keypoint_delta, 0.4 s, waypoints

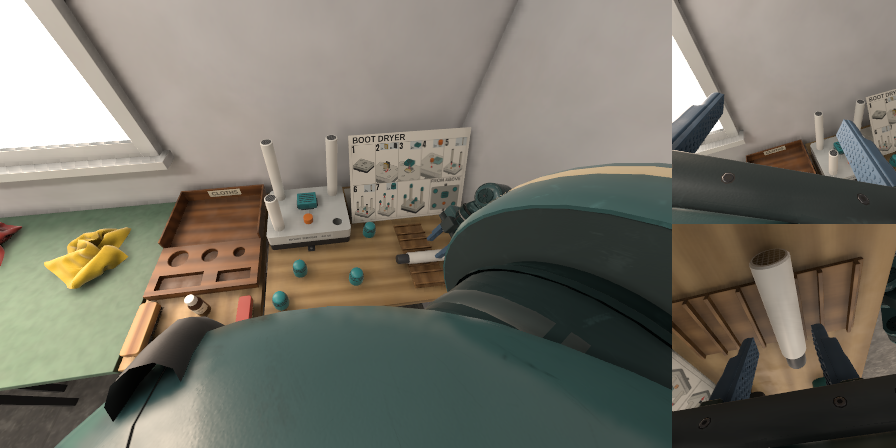R 300 561 378, -34 94 -4, 12 1 -99, 52. L -330 0 183, 6 18 98, 92 38 -13, 110. Base. Head -32 50. Camera 1418, 0 77 64, 100 0 0

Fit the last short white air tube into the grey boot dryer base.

R480546495503500501502500500 L500500500 B500500500
